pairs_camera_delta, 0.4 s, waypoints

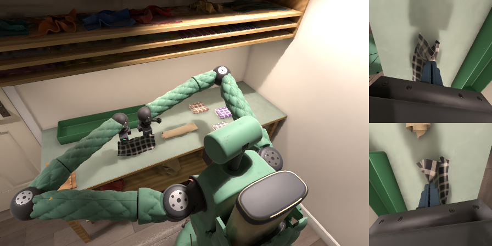R -252 75 1281, -16 58 80, 49 75 -45, 2. L -367 109 1235, -12 57 81, -34 -79 51, 2. Base. Camera 1045, 4 -74 -68

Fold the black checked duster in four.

R: position x=+29 y=-33 z=+12 rotation rx=+6.4 ry=-9.3 rz=-2.7 grip=-1 | L: position x=+30 y=-33 z=+11 rotation rx=+7.3 ry=+5.3 rz=+8.0 grip=-2 | base forward=+0 left=+0 turn_left=+0.0
